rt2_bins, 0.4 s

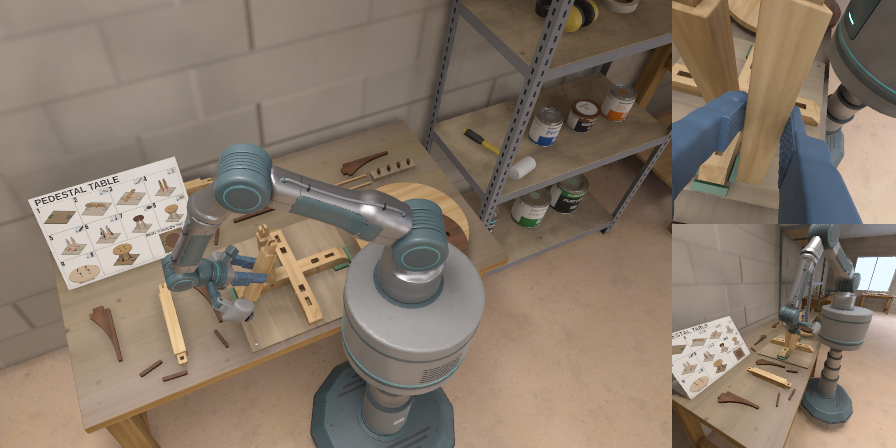R 266 311 941, 2 -78 -63, -100 1 -4, 33. Base. Camera -563 516 2247, 55 -28 -79, -43 -90 2

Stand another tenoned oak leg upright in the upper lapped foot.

0 120 57 137 75 134 123 255 128 128 128
